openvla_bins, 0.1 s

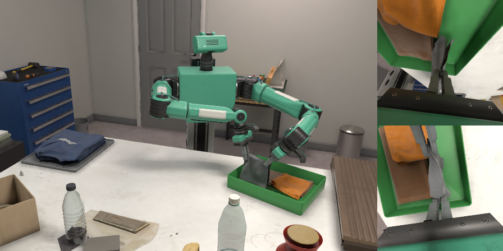R 280 154 1710, 21 96 17, -62 27 -74, 7. L 369 178 1646, -49 62 61, -61 26 -75, 7. Base. Camera 1687, 2 -94 -35

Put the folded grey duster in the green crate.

130 131 131 126 128 128 18 130 131 131 126 128 129 18 128 128 128
